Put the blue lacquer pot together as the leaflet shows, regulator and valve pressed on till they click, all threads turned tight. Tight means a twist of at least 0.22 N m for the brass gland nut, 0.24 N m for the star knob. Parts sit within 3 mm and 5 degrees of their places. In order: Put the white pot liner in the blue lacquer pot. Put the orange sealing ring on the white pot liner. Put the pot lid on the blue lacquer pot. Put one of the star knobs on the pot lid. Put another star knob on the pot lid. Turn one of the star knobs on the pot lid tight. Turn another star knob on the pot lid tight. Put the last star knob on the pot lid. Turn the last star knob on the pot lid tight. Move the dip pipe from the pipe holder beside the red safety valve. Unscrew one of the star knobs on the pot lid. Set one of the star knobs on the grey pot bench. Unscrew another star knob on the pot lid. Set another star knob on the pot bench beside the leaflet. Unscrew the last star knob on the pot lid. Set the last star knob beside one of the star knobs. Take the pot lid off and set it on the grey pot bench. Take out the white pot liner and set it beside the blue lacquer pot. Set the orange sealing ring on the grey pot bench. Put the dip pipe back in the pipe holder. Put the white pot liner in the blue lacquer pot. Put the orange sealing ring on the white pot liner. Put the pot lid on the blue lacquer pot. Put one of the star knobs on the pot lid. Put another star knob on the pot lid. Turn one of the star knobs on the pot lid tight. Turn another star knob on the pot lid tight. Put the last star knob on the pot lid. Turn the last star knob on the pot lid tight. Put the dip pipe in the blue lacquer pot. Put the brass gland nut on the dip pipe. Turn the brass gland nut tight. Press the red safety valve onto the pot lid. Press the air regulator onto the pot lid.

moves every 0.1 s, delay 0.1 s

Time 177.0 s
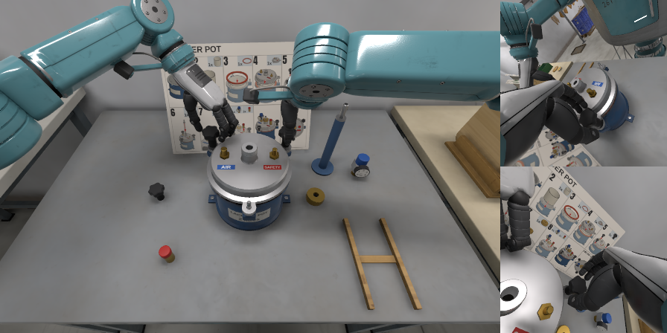C550 R519581345501600500483500599044t515517624i521575625m504575625e590529296 L477581345499600500402499518046t515484624i521423625m503424625e412541299 E500550

R500501499500448501500 L500499500501448499500i500502500m501501500e455495480
R500500500500450501500 L500500500501450499500t500499500
R501500500500453501500t500501500 L500500500500453499500
R501500501500455501500 L501500500500455499500
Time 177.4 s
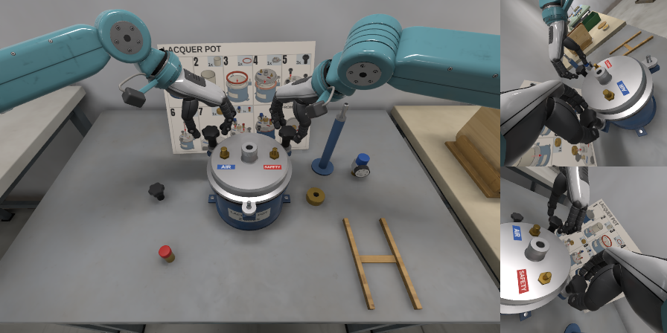C550 R519581344501600500428500570043t515517624i521575625m504575625e599532292 L477581345499600500410499456044t515483624i521424625m504424625e398538293 E500550

R500500501500455500500 L501500500500455499500e495495497
R500500500500454500500 L500499500500454499500
R500501500500452500500 L500500501500452499500
R500501500500449500500 L501500501501450500500
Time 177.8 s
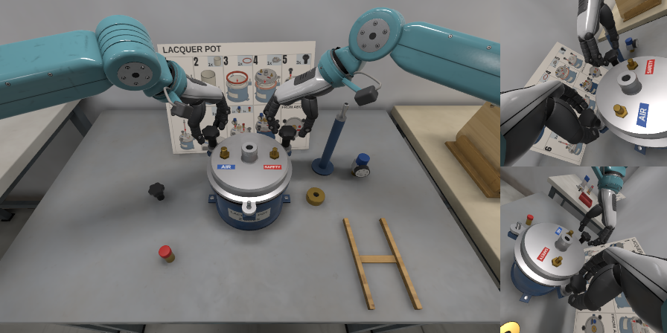C550 R519581345500600500400500501043t515518624i521575625m504575625e593538295 L477581344500600499465499406044t515483624i521424625m504425625e399536293 E500550

R500500499500447500500 L501500501501448500500
R500500499500447499500 L500499501500446500500e538492517
R500501500500449499500 L499499501500448500500
R500500500500453499500 L499500501500453501500e541495513
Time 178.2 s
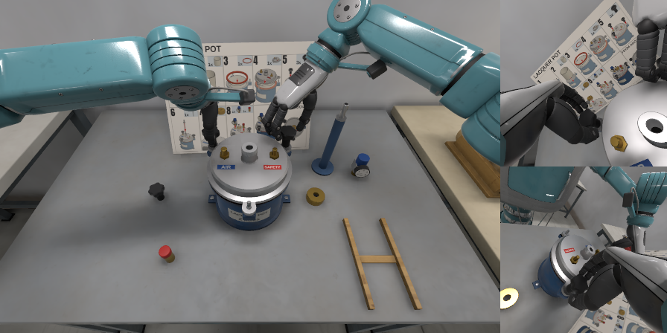C550 R519581345499600500421499439043t515518624i521575625m504575625e571539302 L477581345501600500530500405043t515483624i521424625m504425625e413534300 E500550

R500500500501459499500 L500501500500459501500e538491510
R501499500501475498500 L500500499500475501500
L500499499500490500500
R501500501501498498500
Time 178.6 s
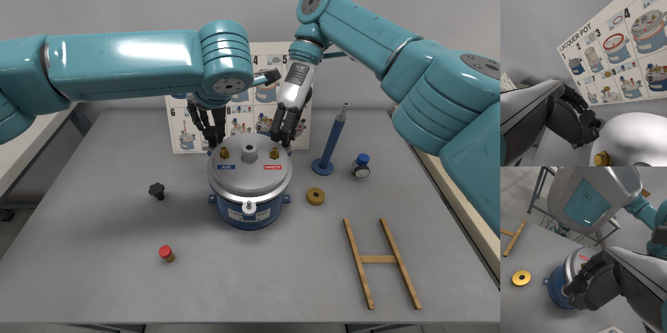C550 R519581344499600500449499414043t515518624i521575625m504575625e554536304 L477581345500600501564500424043t515483624i521424625m504425625e423532302 E500550

hold
R500500500
hold
hold
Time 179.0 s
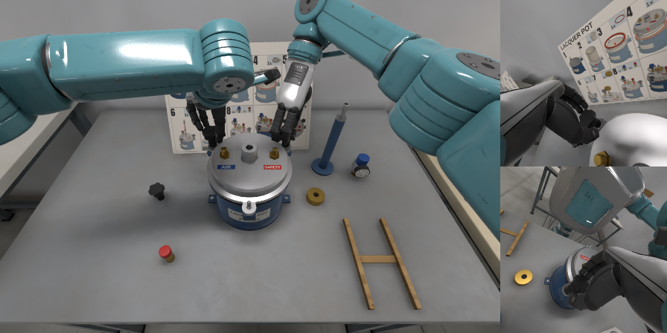C550 R519581344500600500450500413043t515518624i521575625m504575625e554536304 L477581345500600500564500423043t515483624i521424625m504425625e423532302 E500550

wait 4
R499500499
hold
R500500500
hold
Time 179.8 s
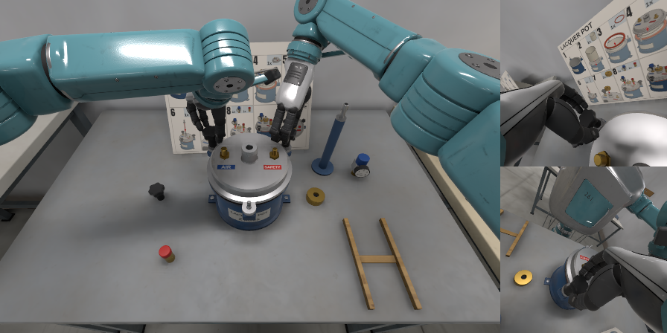C550 R519581344500600500450500413043t515518624i521575625m504575625e554536304 L477581345500600500564500423043t515483624i521424625m504425625e423532302 E500550

R500500500500501500500t500505500i500495500m501495500 L500500500500501500500t500495500i500505500m500504500e501496500
R500500500500503500500 L500500500500503500500e499492499
R500500500500505500500t500505500m500495500 L500500500500505500500t500495500m500504500e498491499
R500500500500505500500t500504500i500495500m500495500 L500500500500505500500t500495500i500504500m500504500e498492499
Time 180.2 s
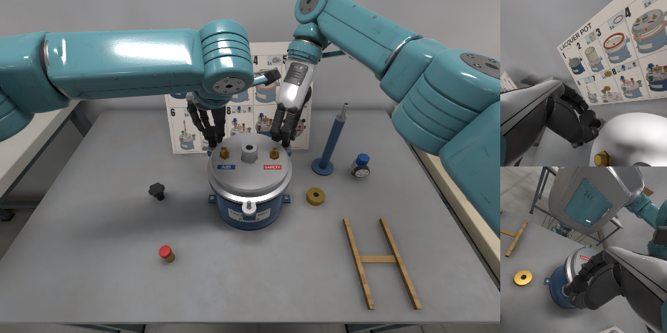C550 R519581344500600500447500415034t515522624i521571625m504571625e556536304 L477581345500600500561500421035t515478625i521429625m505428625e423529302 E500550

R500500500500505500500t500504500m500495500 L500500501500505500500t500496500i500504500m500504500e497494499
R500500500500506501500t500504500i501500500m500499500 L500500501500506500500t500499500i500504500m500504500e494496498
R500500501500509501500t500507499i500495499m500497499 L500500500500509500500t500499500i501500500m499500500
R500500501500512500500t502522494i499486496m500492497 L500500500500512500500t501483496i500508498m500504499
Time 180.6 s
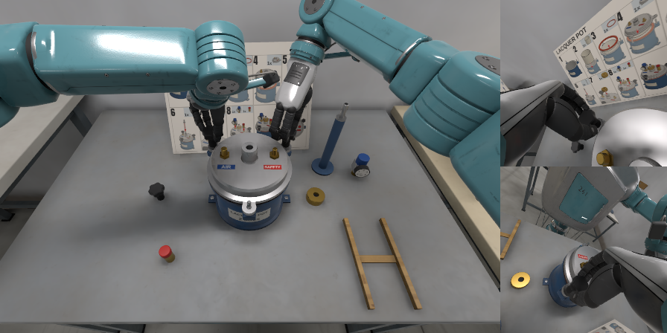C550 R519581344500600500441500420031t515524625i521570625m504570626e561537304 L477581345500600500555500417031t515478625i521431625m504431625e420527301 E500550

R500500500500514500500t504535486i499476491m500486494 L500500500500514500500t502468489i499518494m500509497
R500500500500517500500t505538483i499474490m500485494 L500500500500517500500t504459482i499525490m501513495
R500500501500524500500t505538483i499473490m501484494e533503495 L499500500500524500500m501513495
R500500501500535500500m501484494 L499500501500534500500i499525491m501514495
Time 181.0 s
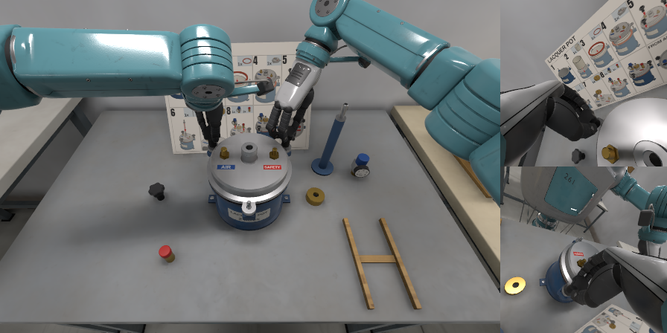C550 R519581344501600500424501435026t515527624i522568625m503569625e571539302 L477581345500600500534500406027t516474624i522433625m504432625e414528299 E500550

R500500501500542501500 L499500501500542500500t503461483
R500500501500545501500e547501484 L499500501500545500500
R500500501500545501500 L499500501500545500500
R500500501500545501500 L499500501500545500500
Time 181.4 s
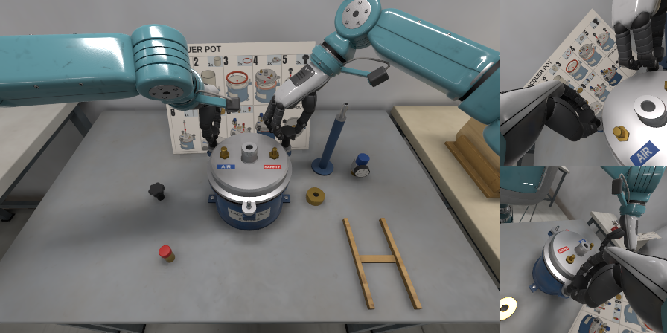C550 R519581344501600500400501490026t515527624i524567625m504568625e590539296 L477581344499600500475500403027t516474624i522433625m505432625e401530294 E500550

R500500501500545501500 L499500501500545499500
R500500502500545500500e520482488 L499500501500545499500
R500500502500545500500 L499500501500545500500
R500500502500545500500t506538483 L499500502500546500500
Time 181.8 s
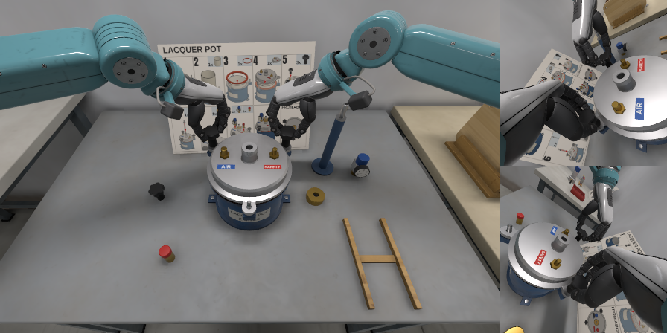C550 R519581344501600499420501559026t515527624i524567625m504568625e599533292 L477581344499600500417500444027t516474624i523433625m505432625e397534292 E500550

R500500502500545501500 L500500502499546500500
R500500502500546500500 L500500502499545500500
R500500502501546500500 L500500501500545500500
R500500503501546500500 L500500501500546499500
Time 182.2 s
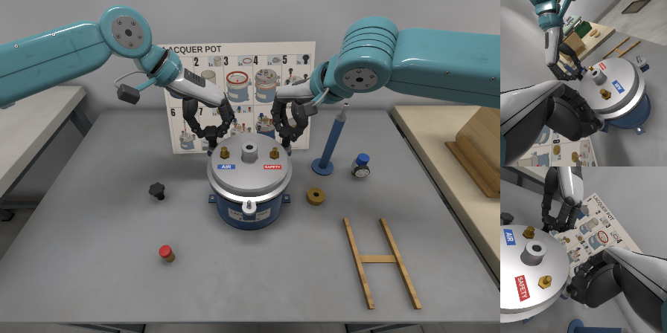C550 R518581344500600500473501596026t515526624i524567625m504567625e594530294 L476581344499600500400499507027t516474624i523433625m505432625e406539297 E500550

R501500503500545500500e468493514 L500501501500546500500e546498517
R501500503500545500500t507539482i496474489m501486495 L501501501499545500500
R501500502500545500500 L501501501500545500500
R501500502500545500500e462498511 L501501501500544501500
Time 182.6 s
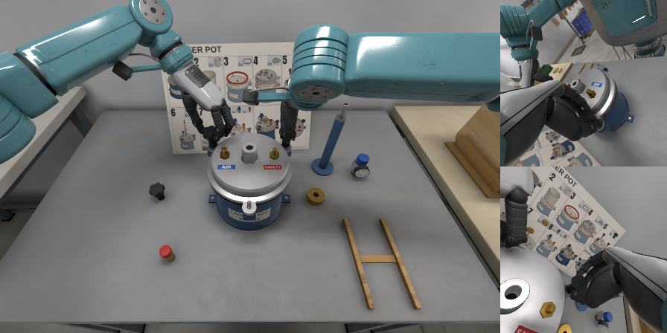C550 R518581345500600500529500596026t515526624i525566625m504566625e580529300 L476581345500600500420500560027t516474624i523433625m505432625e426539303 E500550

R501500502500536499500e466495508 L501500501500536501500
R501500502500519499500 L501500500500519501500
hold
L501500500500501500500
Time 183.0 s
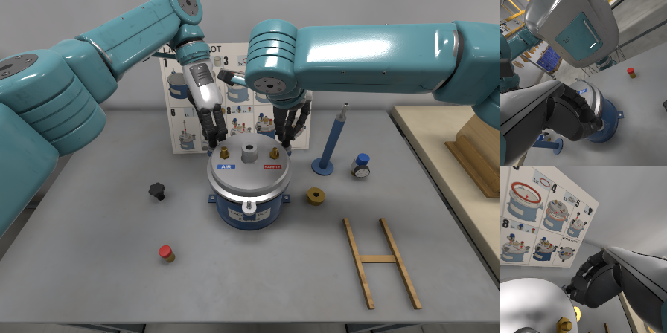C550 R518581345500600500564500577026t515525624i525565625m504566625e572527302 L476581345500600500450500587027t516474624i523433625m505432625e441536304 E500550

Lt501466486i498521492m500513495
Lt500472490i498518494m500511496
R500500500 Lt500470489i498519494
hold
Rt508540482i495474489m501487495
hold
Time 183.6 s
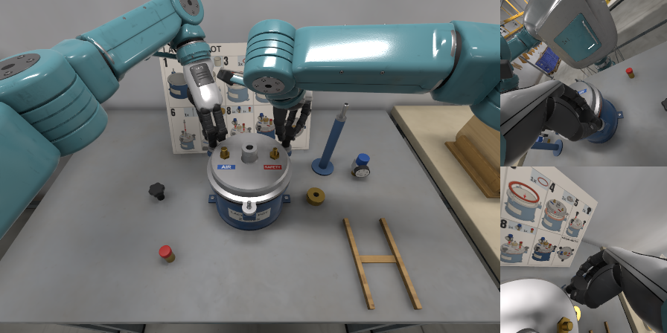C550 R518581344500600500564500577026t515525624i525566625m504566625e571527302 L476581344500600500450500587027t516474624i522433625m504432625e441536304 E500550

hold
hold
hold
hold
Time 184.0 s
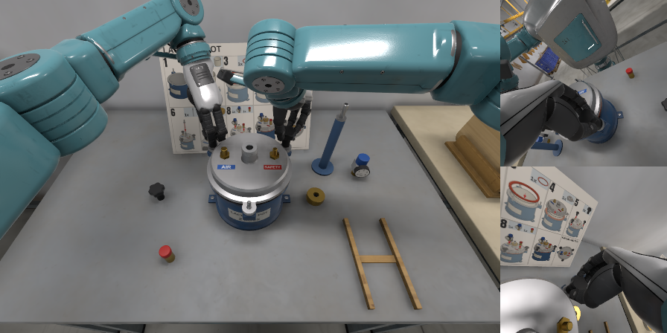C550 R518581344500600500564500577026t517525624i522567625m504566625e571527302 L476581344500600500450500587027t516474624i522433625m504432625e441536304 E500550

R501500501500498500500t504531489i498480493m501490497 L502500500500498500500t500477493i498515496m500509497
R501500502500496500500t501511497i499493498m500497499 L502500500500496500500t500492498i499505499m500503499
R501500502500495500500t500499500i500501500m500501500 L501500500500495500500t500501500i500499500m500499500
R500500501501493500500i500501500m500502500 L501501500500493500500i501498500m500498500
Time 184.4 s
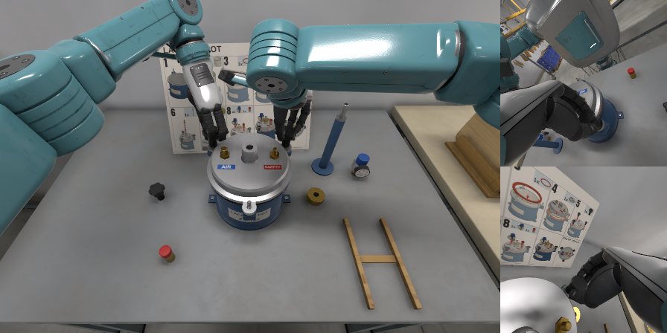C550 R519581345500600500560500580030t518523625i522568625m504567625e573527302 L476581344500600500445500584031t516477625i522432625m504431625e439536304 E500550

R500500501501488500500t500499500i500502500m500503500 L501501501500488500500t500501500i500498500m500498500
R500500500500481500500t500499500i500502500m500503500 L501500501500481500500t500501500i500498500m500497500
R500500500499468500500t499496500i500506500m500505500 L500500500500467500500t500506500i500495500m500495500
R501500500499455500500t498493499i499508500m500507500e539500487 L500500500500455500500t500508500i499492500m500494500e439508488
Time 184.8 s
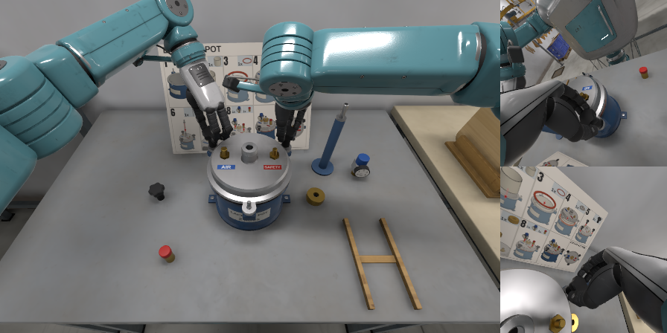C550 R518581345500600500535500594035t518520625i522570625m504570626e580527300 L477581344499600500424499565036t516479625i522429626m504428625e426539303 E500550

R501500499500448500500t497494499i499505500 L500500500500448499500t500505500i499494500m500497500
R500500498500447500500t498498500 L500500500500447499500t500501500i499498500
R500501499500447501500t499501500e532506484 L500500500500448499500e454495480
R500501500500449501500 L500500500500449499500
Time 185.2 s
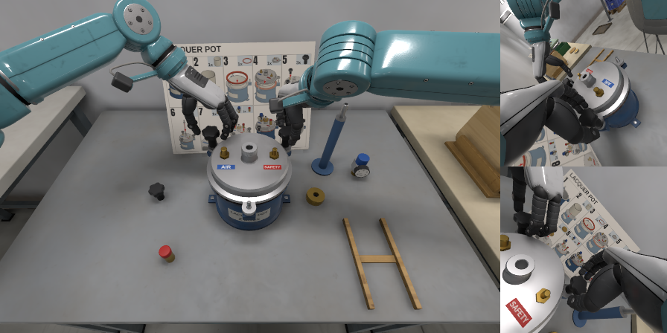C550 R518581345501600500453501588045t516516624i522576625m504576626e595529293 L477581345499600500401499486044t516483625i521424626m504424625e404539296 E500550

R501500500500452501500t500502500e514503492 L500499500500452499500
R501500500500454501500 L500499500501454499500
R500499501500455501500 L501500500501455499500t499499500
R500500500500455500500e488513508 L501500500500455499500
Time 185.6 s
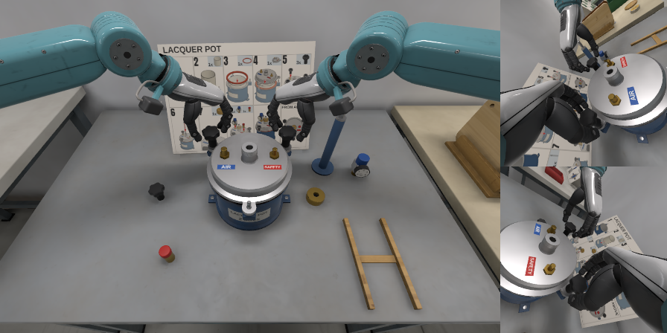C550 R519581344500600500412500548043t516518624i522576625m504576626e598532292 L477581344499600500425499433044t516483625i521424626m504424625e396533291 E500550

R500501500500453500500 L500500501500453499500e510495506
R500501500500450500500 L500500501500450500500
R500501500500448500500 L500500502500448500500
R500500500500447500500e448501519 L500499502500447500500
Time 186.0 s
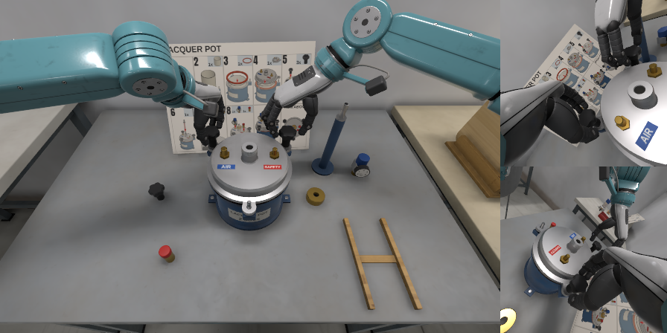C550 R519581344500600500402500479043t516518624i522576625m504576626e586538298 L477581345500600499487499401043t515482625i521424626m504424625e404531295 E500550

R500500499500447500500 L500499501501447500500
R500500500501451499500 L500500500500450500500e542496514
R501500500501455498500 L500500500500455501500
R501499500500470498500 L500500499500470501500e527495506
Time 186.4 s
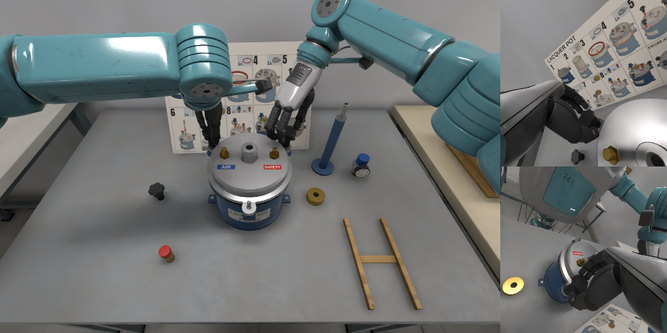C550 R519581344499600500445499416043t516518624i522576625m504576626e560536304 L477581345500600500560500420043t515482625i521424626m504424625e420530301 E500550

R500500499500487498500
R501500500
hold
hold
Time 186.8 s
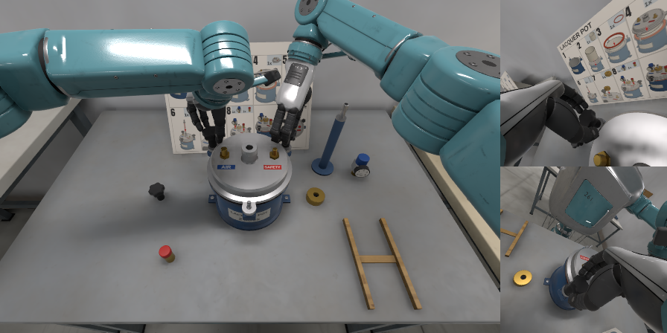C550 R519581344500600500450500414043t516518624i522576625m504576626e554535304 L477581345500600500564500423043t515482625i521424626m504424625e423529302 E500550

L500500500500499500500
R500500500500501500500t499504500i500496500m500495500 L500500500500500500500t500495500i500505500m500505500
R500500500500503500500i500495500 L500500500499503500500t500494500
R500500500500504500500t500504500m500495500 L500500500499504500500t500494500i500506500m500505500
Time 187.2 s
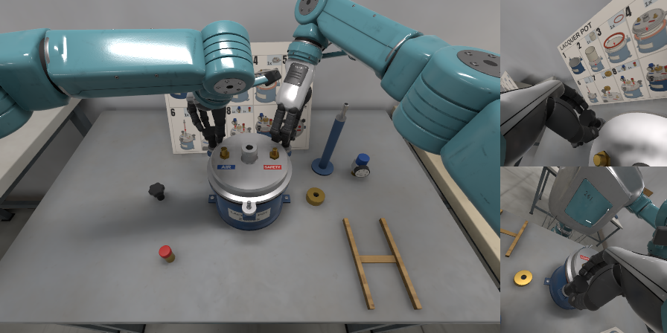C550 R519581344500600500447500415036t515521624i521572625m504572626e555535304 L477581345500600500562500422034t515478625i521428626m504429625e423529302 E500550

R500500500500504500500t500504500i500495500m500494500 L500499500500504500500t500495500i500506500m500505500
R500500500500505500500i500495500m500494500 L500499500500505500500t500500499i500506500m500505500
R500500500500506500500t500504500i500495500m500499500 L499500501500506500500t500498500i500501500m500501500
R500500501500508500500t500503500i499498500m500497499 L500500500500508500500t501485496i499508497m500503498
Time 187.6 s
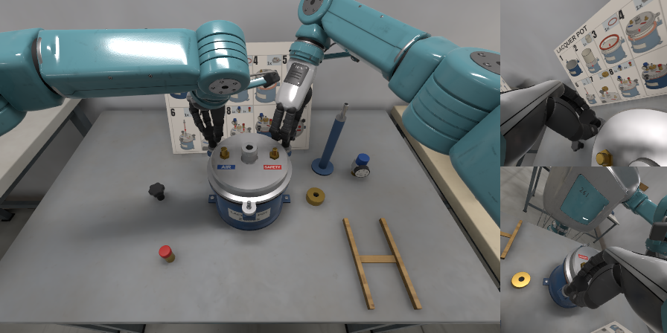C550 R519581344500600500442500418031t515523624i522569626m504569626e559536304 L477581345500600500557500418031t515478625i521432626m504432626e421529302 E500550

R500500501500511500500t502518496i499488497m500492497 L500500500500511500500t502469490i499517494m500508496
R500500501500513500500t503532488i499479492m501486494 L500500500500512500500t504458482i499526490m500513495
R500500501500511501500t504538483i499474489m501484493 L500499501500510500500t503464485i499523492m501512496
R500500501500508501500t504537484 L499499501500508500500t503461483i499526490m501513495
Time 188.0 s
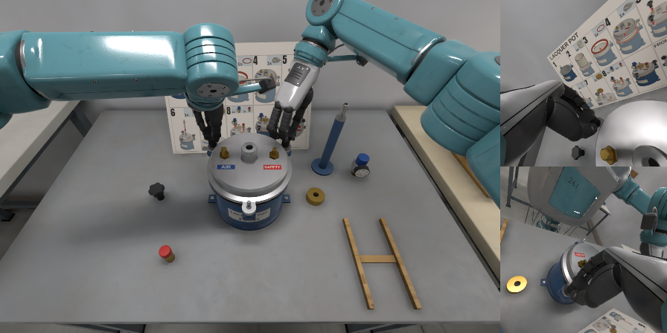C550 R519581344500600500430500428027t515526624i522567625m504569625e565537303 L477581345500600500544500410027t516474624i521433625m503432625e418529301 E500550

R500500500500506500500t505538484i498473490m500483494 L499499501500507500500
R500499500500506500500i497474490 L499499501500506500500
R500500501500507500500e510497499 L500499501501506500500
R500500501500512500500 L500499501501512500500e489497496
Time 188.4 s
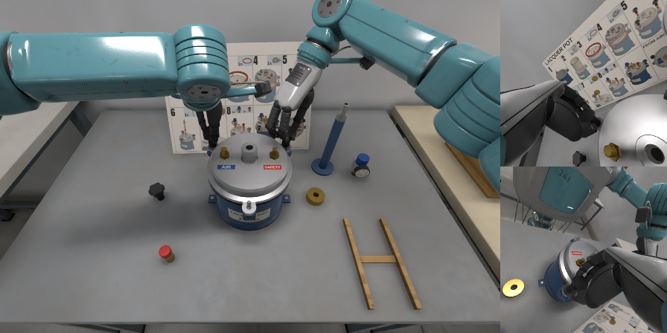C550 R519581344500600500422500437026t514526624i522567625m503567625e570537303 L477581345499600500533500405027t516474624i522433625m504432625e415529300 E500550

R500500501501527500500 L499500501500526499500
R500500501501539500500 L499500501500539499500
R500500502500545501500 L500500501500544500500
R500500502500545501500e542495483 L500500501500545500500e471503486
